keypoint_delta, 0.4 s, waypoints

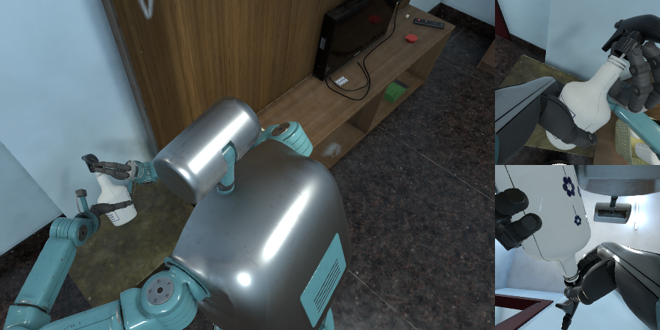R -426 876 600, -77 -59 -24, 63 -66 -40, 27, tips 15 25 124, 21 67 125, 4 67 125. L -372 971 535, 67 45 59, 70 -64 -31, 67, tips 15 -5 125, 21 -87 126, 4 -87 125. Base. Camera 1225, 1 82 58, 100 -1 0

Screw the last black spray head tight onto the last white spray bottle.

R506511493509493492490513505t503521494i500487496m500492497 L500500500490510504511491495t501482500i499513500m500507499 B500500500
